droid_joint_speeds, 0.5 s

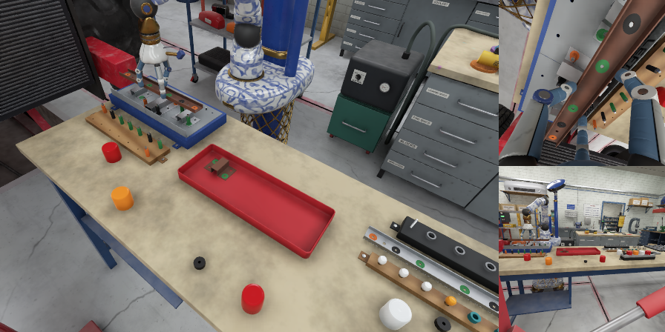R joints -28 19 -48 112 17 57 -28, 450 -85 88, 0 0 -100, 100 0 0, 82, tips 0 -18 150, 53 33 151, -56 34 150. Torso joints 539. Base. Camera 999 682 611, -58 -39 -71, -60 80 5

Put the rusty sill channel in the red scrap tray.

[0.29, 0.52, 0.21, -0.78, 0.22, 0.32, 0.02, 0.53, 0.000, 0.000, 0.000, 0.000, 0.000, 0.000, 0.000, 0.000, 0.000, 0.000, 0.000, 0.000, 0.000]
